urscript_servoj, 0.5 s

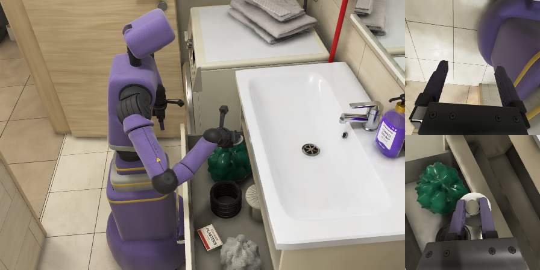R joints 34 51 -38 121 -121 48 -32, 404 -73 327, 49 64 -60, 87 -34 35, 19. L joints -23 80 -42 126 17 -46 71, 109 265 140, 0 0 -100, 0 -100 0, 68. Torso joints 189. Camera 261 -1129 1299, 2 74 -67, 100 -7 -5
servoj([0.5962, 0.8821, -0.6546, 2.1173, -2.1118, 0.8361, -0.5509]) # right
rq_move(182) # right
servoj([-0.4093, 1.4034, -0.7380, 2.2065, 0.3012, -0.7977, 1.2326]) # left
rq_move(0) # left
set_torso([0.189])

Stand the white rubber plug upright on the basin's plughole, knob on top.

servoj([0.7590, 1.0609, -0.4211, 2.3507, -1.8569, 1.1274, -0.1316]) # right
rq_move(255) # right
servoj([-0.4090, 1.4043, -0.7379, 2.2074, 0.3014, -0.7979, 1.2328]) # left
